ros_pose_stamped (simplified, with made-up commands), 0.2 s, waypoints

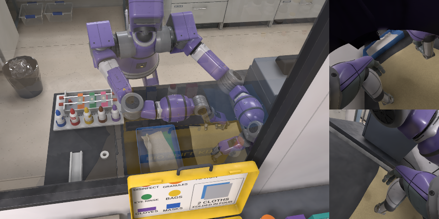R 423 273 40, -1 0 -100, 15 99 0, 68, tips 15 5 124, 24 88 126, 6 88 125, -10 40 66. L 577 250 38, 0 0 -100, 15 99 0, 68, tips 15 -5 125, 21 -88 125, 4 -88 126, -13 -88 122. Base. Camera 1152 -252 1169, -61 22 -76, 28 96 5
right_pose: {position: {x: 0.4231, y: 0.2727, z: 0.0395}, orientation: {x: -0.074, y: -0.997, z: 0.001, w: 0.003}}
right_gripper: {position: 0.0680}
right_thumb: {thumb_x: 0.0149, thumb_y: 0.0053, thumb_z: 0.1244}
right_index: {index_x: 0.0241, index_y: 0.0885, index_z: 0.1255}
right_middle: {middle_x: 0.0061, middle_y: 0.0882, middle_z: 0.1252}
right_ring: {ring_x: -0.0099, ring_y: 0.0404, ring_z: 0.0660}
left_pose: {position: {x: 0.5774, y: 0.2504, z: 0.0378}, orientation: {x: 0.074, y: 0.997, z: 0.000, w: 0.001}}
left_gripper: {position: 0.0681}
left_thumb: {thumb_x: 0.0146, thumb_y: -0.0049, thumb_z: 0.1246}
left_index: {index_x: 0.0208, index_y: -0.0881, index_z: 0.1253}
left_middle: {middle_x: 0.0037, middle_y: -0.0879, middle_z: 0.1257}
left_ring: {ring_x: -0.0127, ring_y: -0.0884, ring_z: 0.1217}
base: {forward: 0.0000, left: 0.0000, turn_left: 0.000}

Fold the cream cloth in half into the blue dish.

right_pose: {position: {x: 0.4237, y: 0.2770, z: 0.0283}, orientation: {x: -0.074, y: -0.997, z: -0.001, w: 0.001}}
right_gripper: {position: 0.0681}
right_index: {index_x: 0.0240, index_y: 0.0886, index_z: 0.1255}
right_middle: {middle_x: 0.0060, middle_y: 0.0888, middle_z: 0.1251}
right_ring: {ring_x: -0.0099, ring_y: 0.0411, ring_z: 0.0661}
left_pose: {position: {x: 0.5775, y: 0.2547, z: 0.0283}, orientation: {x: 0.074, y: 0.997, z: 0.002, w: 0.001}}
left_gripper: {position: 0.0680}
left_thumb: {thumb_x: 0.0147, thumb_y: -0.0050, thumb_z: 0.1247}
left_index: {index_x: 0.0207, index_y: -0.0883, index_z: 0.1253}
left_middle: {middle_x: 0.0038, middle_y: -0.0881, middle_z: 0.1257}
left_ring: {ring_x: -0.0126, ring_y: -0.0886, ring_z: 0.1217}
base: {forward: -0.0002, left: 0.0001, turn_left: 0.000}
